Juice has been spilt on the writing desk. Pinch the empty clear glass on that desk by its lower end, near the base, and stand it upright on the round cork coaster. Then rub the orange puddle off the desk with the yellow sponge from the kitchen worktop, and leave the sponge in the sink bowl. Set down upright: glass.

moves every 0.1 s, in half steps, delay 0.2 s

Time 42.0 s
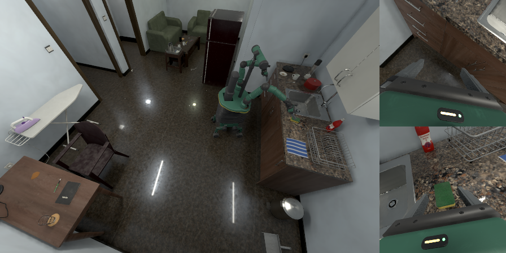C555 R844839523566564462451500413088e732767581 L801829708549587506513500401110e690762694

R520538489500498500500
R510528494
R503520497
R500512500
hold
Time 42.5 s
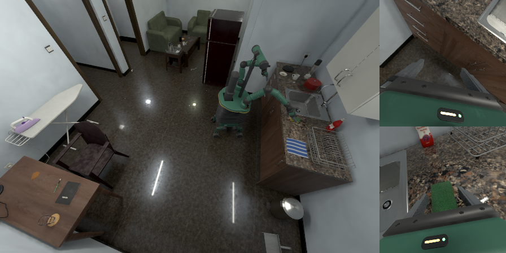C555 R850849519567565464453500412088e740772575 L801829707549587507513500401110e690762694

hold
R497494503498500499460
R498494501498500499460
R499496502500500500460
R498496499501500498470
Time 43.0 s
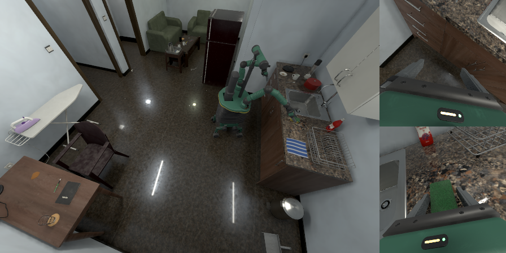C555 R850851520567564464453500412073e741773576 L801829707549587507513500401110e690762694

hold
hold
hold
hold
R498490501
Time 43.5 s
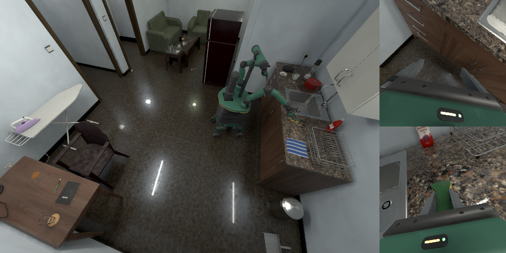C555 R850850519568563464453500412038e741773576 L801829708549587506513500401110e690762694

R498474501
R498448501
R493424504501500502500
R473414515504500507500
R451414528506500510500
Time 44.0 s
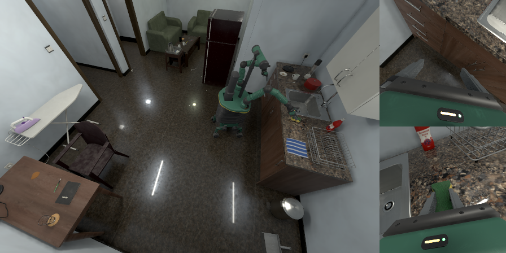C555 R850843519568564464453500412037e739771576 L801829707549587507513500401110e690762694

R438432536507500512500
R435454538508500515500
R451472528507500512500
R468484518504500507500
R483492510
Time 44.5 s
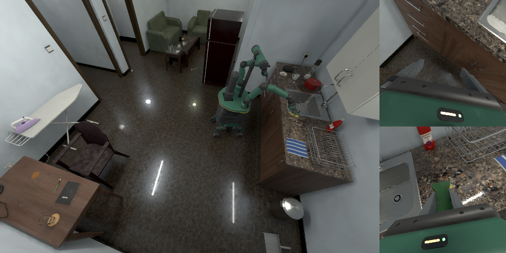C555 R837826527561572467453500412037e727765582 L801829708549587507513500401110e690762694

hold
R498498501
hold
hold
hold
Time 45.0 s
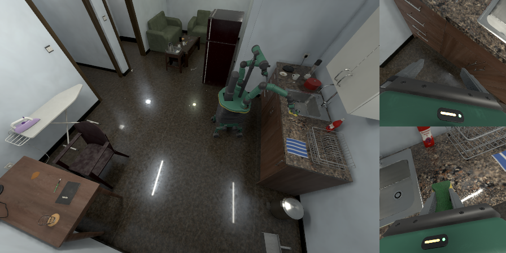C555 R834825528559574468453500412037e724764584 L801829707549587507513500401110e690762694

hold
B498497499
B496494497
B494491495
B492488494
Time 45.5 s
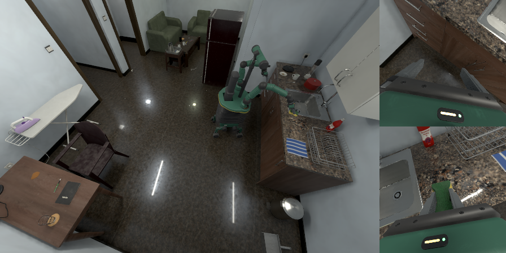C555 R834825528559574468452500412037e723764583 L801829707549587506513500401110e690762693

B490484493
B488481491
B486479489
B485476488
B483473487
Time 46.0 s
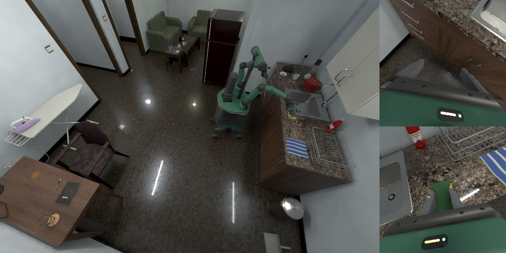C555 R825825515558574466450500413037e717764575 L797829695550587505510500401110e686762686

B481470486
B478467484
B477465483
B475462481
B474460480
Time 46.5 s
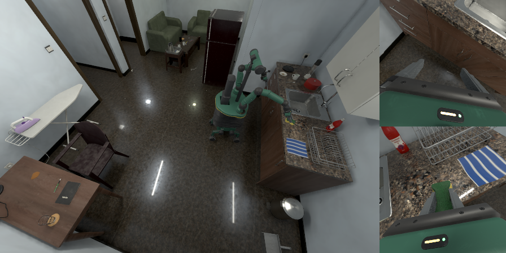C555 R806825492556574463445500416037e703764558 L789829673550587502505500400110e678762671

B472458479
B471456478
B469453477
B468451476
B466449475
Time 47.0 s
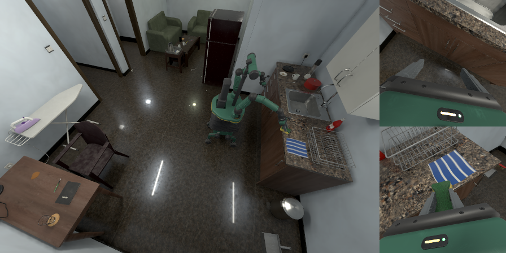C555 R778825460553574459439500421037e681764535 L775829642550587498497500400110e665762649

B465448474
B464446474
B463445473
B462443472
B462442471
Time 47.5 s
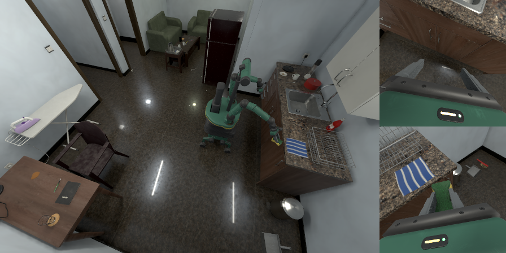C555 R739825424549574454431500427037e650764509 L754829606549587493487500401110e646762624

B461441471
B460440471
B459440470
B459439469
B459438469
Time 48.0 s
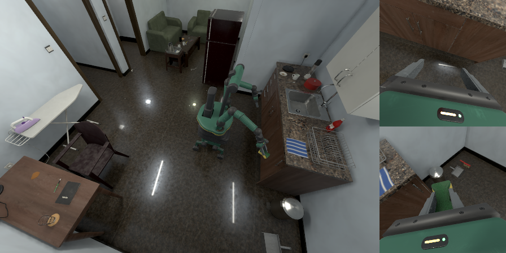C555 R691825388543574449423500436037e613764482 L727829566548587488476500403110e621762597

B458438470
B458438470
B458438469
B458438469
B459438469
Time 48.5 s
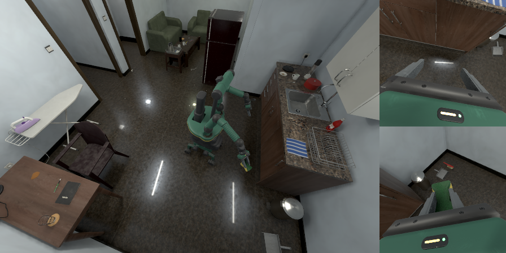C555 R636825356537574444416500445037e570764459 L693829529547587482464500407110e592762573

B459439470
B459440470
B460440470
B461441471
B461442471
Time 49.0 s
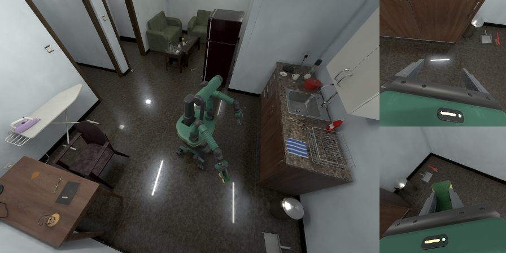C555 R578826331530574440410500455037e525764441 L655829496544587477454500411110e560762551

B462443472
B463444473
B464446473
B465448474
B466449475
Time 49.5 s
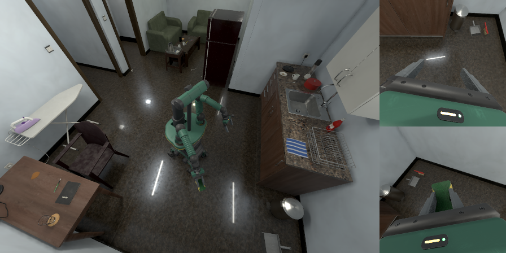C555 R523825314524574437406500465037e481764429 L617828470541587472444500417110e528762535

B467451476
B469453477
B471455478
B472458479
B473460480
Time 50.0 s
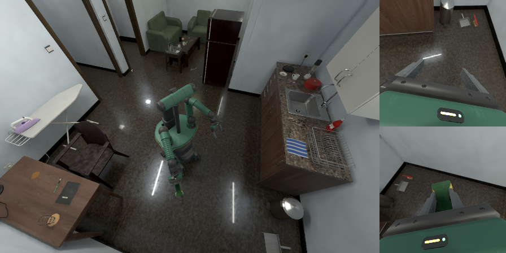C555 R473825304518574435403500474037e442764423 L582828451539587468437500423110e499762524

B475462481
B477464482
B479467484
B480470485
B482473487
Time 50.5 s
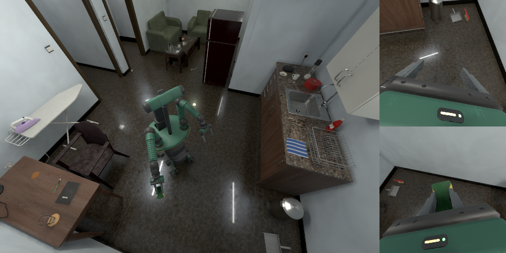C555 R434825300513574434402500482037e411764421 L553828438536587466431500427110e475762517

B484475488
B486478489
B488481491
B490485492
B492488494
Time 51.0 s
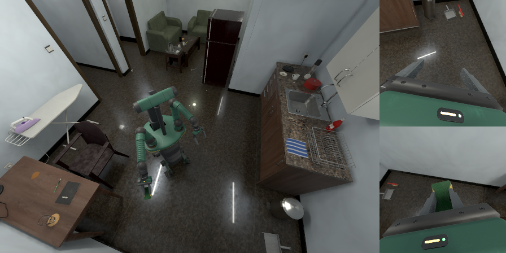C555 R409825299510574433401500486037e390764421 L534828431535587464428500431110e459762513

B494490495
B496493497
B498497499
hold
hold
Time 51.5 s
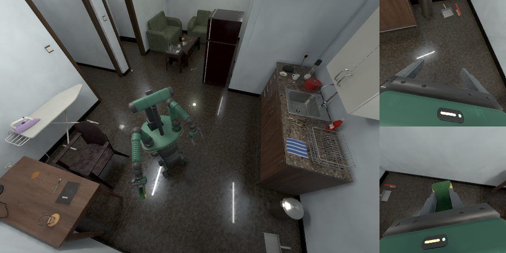C555 R399825299508574433401500488037e381764421 L527828429534587463426500432110e452762512

hold
hold
hold
hold
hold
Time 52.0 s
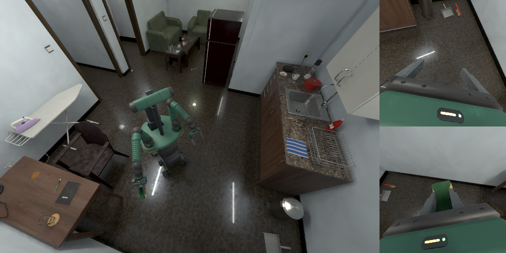C555 R399825299508574433401500488037e381764421 L527829429534587463426500432110e452762512

hold
B501498498
B503493493
B506486485
B509479477
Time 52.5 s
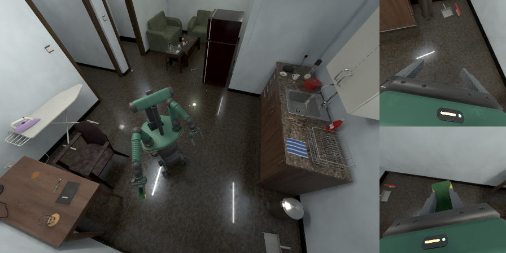C555 R398825299508574433401500489037e381764421 L527829428533587463426500433110e452762512

B512472469
B515465462
B517458455
B519453449
B520448444
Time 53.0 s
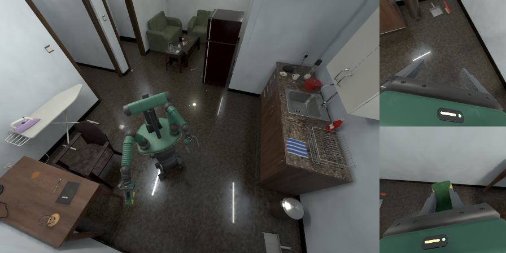C555 R369825288500574433400500500037e367764412 L511829402529587459419500441110e447762496

B522444440
B523441436
B524438433
B524436430
B525435429
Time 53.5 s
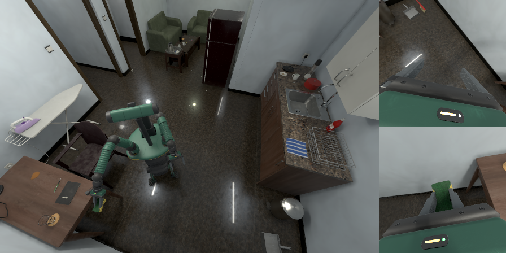C555 R305825277485574434403500523037e333764399 L470829355519587454408500461110e430762463

B525435430
B525435431
B524437432
B523440435
B522443439
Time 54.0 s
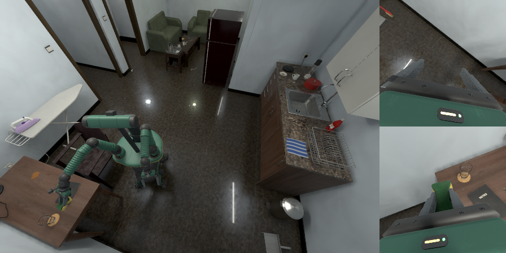C555 R230825283468574441412500548037e290764393 L409829315506587451401500487110e400762429

B520447443
B519453448
B517459454
B515464461
B512470468
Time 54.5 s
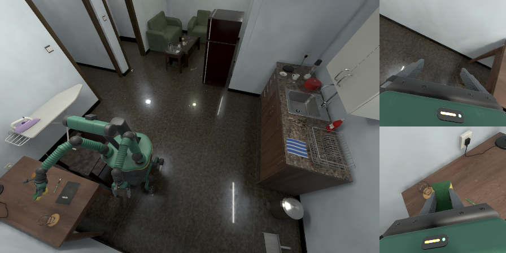C555 R170826303456574449425501566037e253764397 L352828295496587450400500509110e368762407

B510477475
B507485483
B503492491
hold
hold
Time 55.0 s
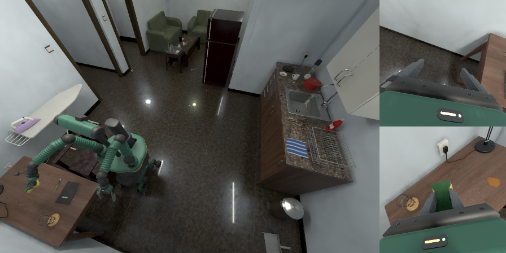C555 R146826316451574454432501573037e235764403 L326828290491587451402500519110e350762399

hold
hold
hold
hold
hold
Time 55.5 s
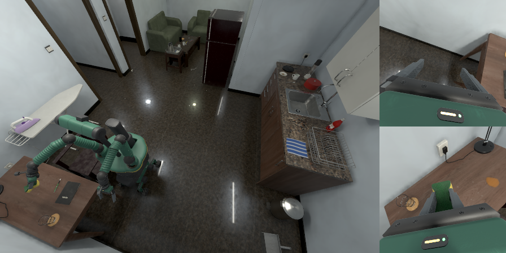C555 R146825316451574454432500573037e234764403 L327829289490587451402500520110e350762399

hold
R494502507500502500500
R484510514499504502500
R463522527499506502500
R447530539499508502500
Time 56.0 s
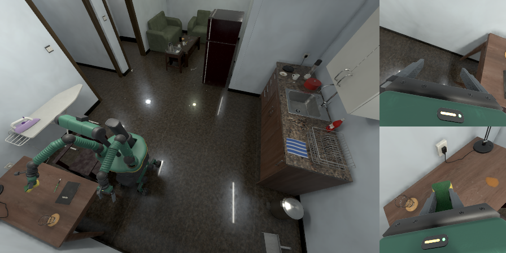C555 R145826317450574455433500574037e234764403 L326829290490587451402500520110e349762399

R433540547497510503500
R425548553497512503500
R422552557499514504500
R422550557498514506500
R422548557496514505500
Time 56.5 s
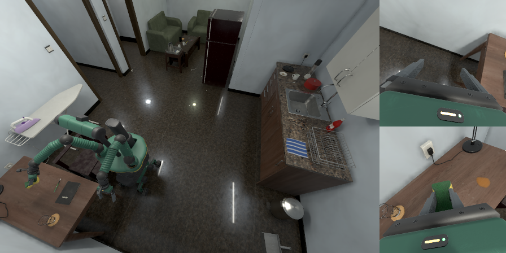C555 R128837328445572458439500580037e227766402 L326829290490587451402500520110e349762399

R422548557497514503500
R422550557499514504500
R422550557498514506500
R422550555498514506500
R422548555496514505500
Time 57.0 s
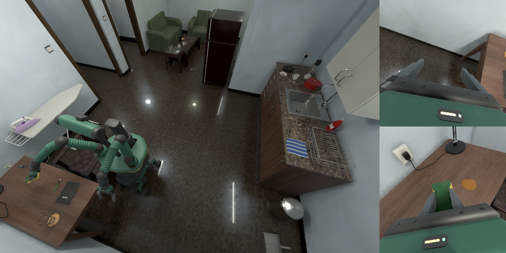C555 R107852342438570465450499587037e214773401 L326828290490587451402500520110e349762399

R422548555496514505500
R422548557499514504500
R422548557499512504500
R422548555498512506500
R422548555498514506500
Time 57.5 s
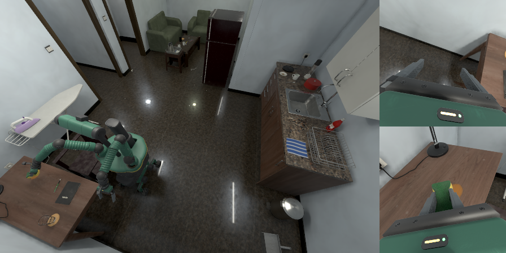C555 R085866357432567472461500592037e199784401 L326828290490587451402500520110e349762399

R425548552498514506500
R438550536497510503500
R453548520499506504500
R469538506
R484524498
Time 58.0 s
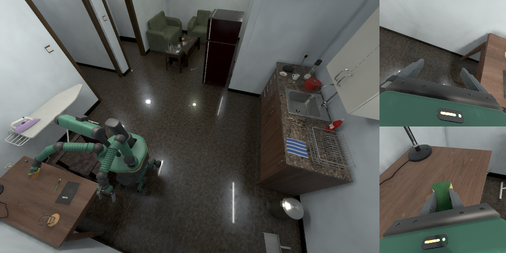C555 R066881369427565478471500596037e185802403 L326828290490587451402500520110e349762399

R495508496
hold
hold
hold
hold
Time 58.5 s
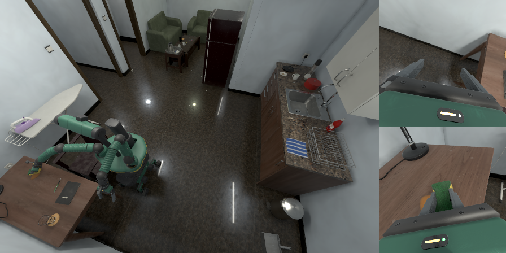C555 R062886369426564478472500596037e181810402 L326829290490587451402500520110e350762399

hold
R502494499
hold
hold
hold
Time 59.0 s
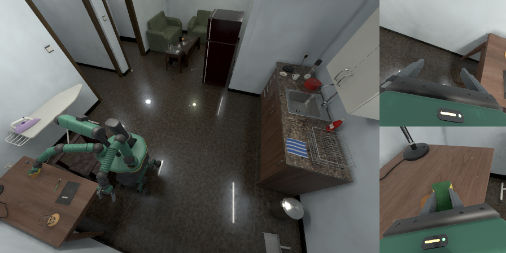C555 R062886368426564478471500596037e181809402 L326829290490587451402500520110e350762399

R502506501498500499500
R504516495
R510514474
R519510447
R526508424
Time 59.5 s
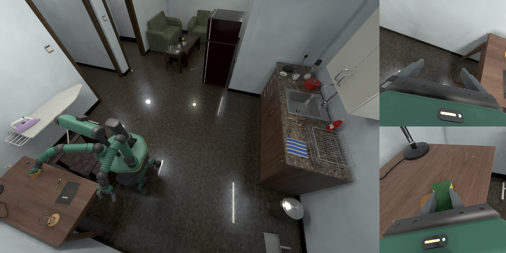C555 R062888368426564478472500596038e181811402 L326828290490587451402500520110e349762399

R526506424
R516506471
R504504528
R495504569
R495504577
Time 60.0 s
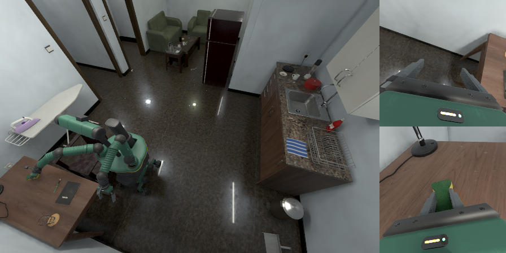C555 R066888356426564478472500596038e184811391 L326829289490587451402500520110e349762399

R507504525
R524504465
R534504437
R533504443
R512502495
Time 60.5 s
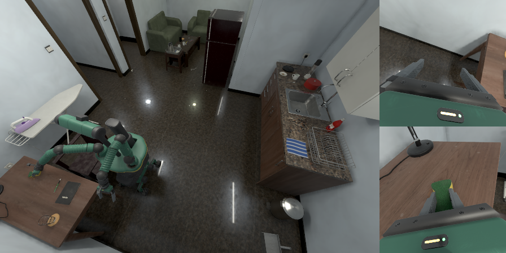C555 R068888361426564478471501596038e183807397 L326828290490587451402500520110e349762399

R492502550
R483494576
R483480574
R496444545501498498500
R515410513
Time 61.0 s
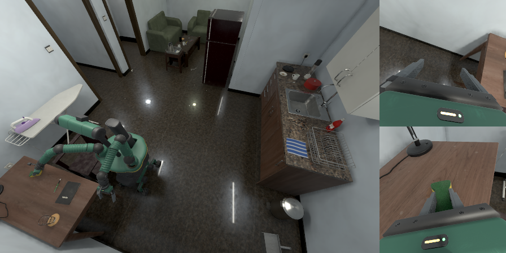C555 R068888366426564478472501596038e184806399 L326829290490587451402500520110e350762399

R553406490503494497500
R581422477504490495500
R595436473504490493500
R597444473502490492500
R599446474503488490500
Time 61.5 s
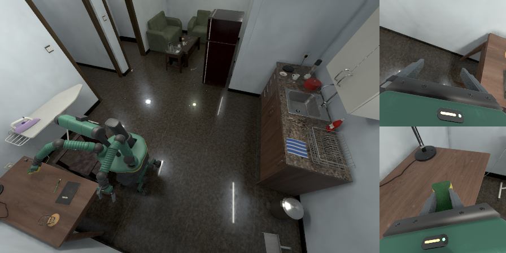C555 R079869367429566475467500594037e192790405 L326829290490587451402500519110e349762399

R599446474505488491500
R599446474504488493500
R599446472502488492500
R599446474503490490500
R599444474505490491500
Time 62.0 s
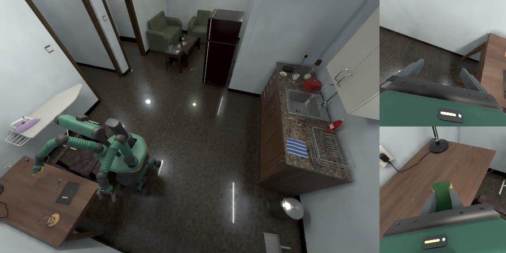C555 R104855360436571471457499590037e211773407 L326829290490587451402500519110e349762399

R599446472505488491500
R601446475505488491500
R601446475502488492500
R599444472502488492500
R599444472503490490500
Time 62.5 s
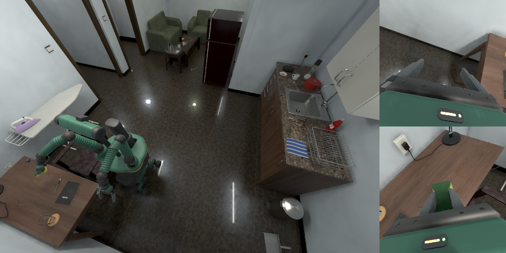C555 R130841353444576467448499586037e231764410 L326829290490587451402500519110e349762399

R599446474505490491500
R590450478504490493500
R578456481502490492500
R556468485502492494500
R534480491
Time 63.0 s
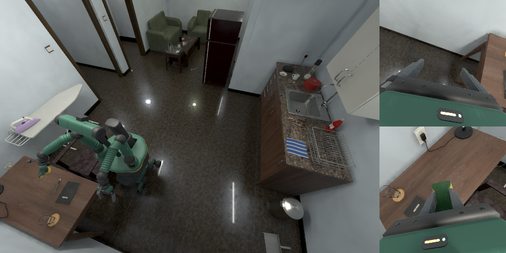C555 R154828347452580465441500581037e250761413 L326829290490587451402500519110e349762399

R516490496
hold
hold
hold
hold
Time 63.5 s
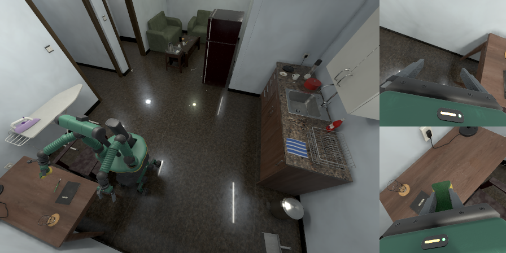C555 R161825345454582464439500579037e255761415 L326829290490587451402500520110e349762399

hold
R501498502
hold
R499498502
hold
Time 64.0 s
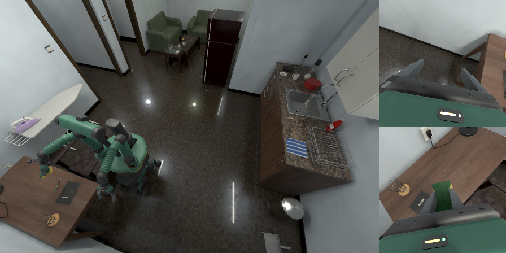C555 R161825345455582464439500579037e255761415 L326829290490587451402500520110e349762399

hold
hold
B500503504
B499509510
B497515517
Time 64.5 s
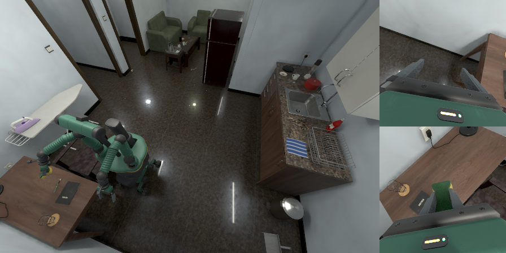C555 R160825345455582464439500579037e254761415 L327829290490587451402500519110e349762399

R510492501500500500500 B496521523
B496527530
B495533537
B493538544
B492543549
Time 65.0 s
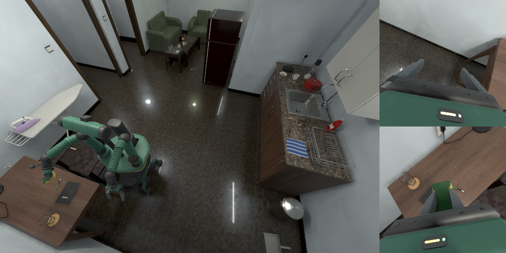C555 R178825331459582460432501573037e264761410 L348828291495587450401500511110e360762401

R505494504 B491548554
B490552559
B489556564
B488560568
B487563572
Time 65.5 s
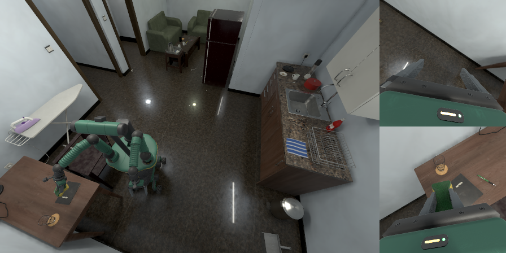C555 R224825305467582453418501558037e291761400 L399829300505587450400500490110e386762410

B486565575
B485567577
B485569579
B485570580
B485570580
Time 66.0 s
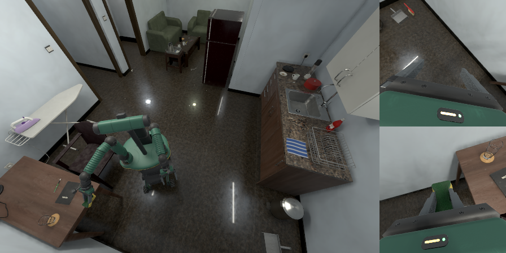C555 R295825285482582446405501532037e331761395 L464829330519587454407500462110e420762431

B485570580
B485570580
B485569579
B486567577
B486564574
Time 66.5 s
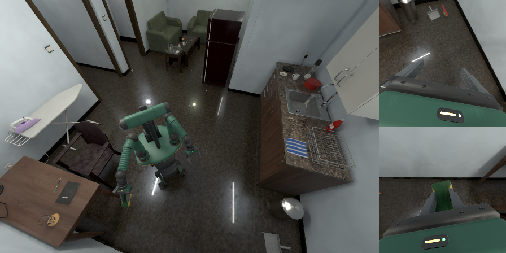C555 R375825287499582443400500502037e376761402 L522829381532587462423500436110e449762465

B487561571
B488558567
B489555563
B490551558
B491547553
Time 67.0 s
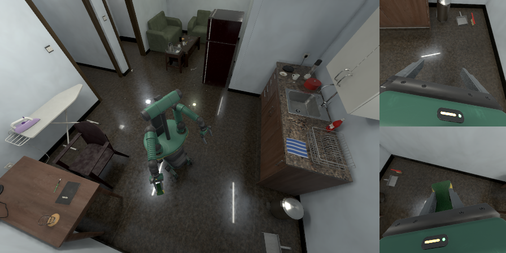C555 R442825310515582445403500475037e412761421 L558829441541587471443499418110e465762501

B492542548
B494537542
B495531535
B496525529
B497519522
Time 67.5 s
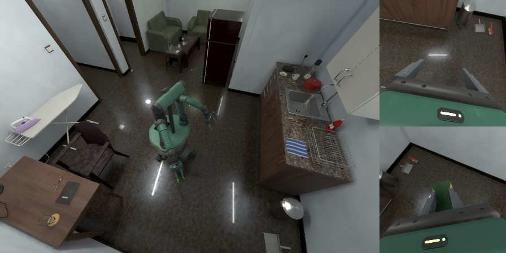C555 R483825335525582448410500457037e434761440 L573829486546587479460499408110e470762529

B498514515
B499508509
hold
B502501501
B506503502
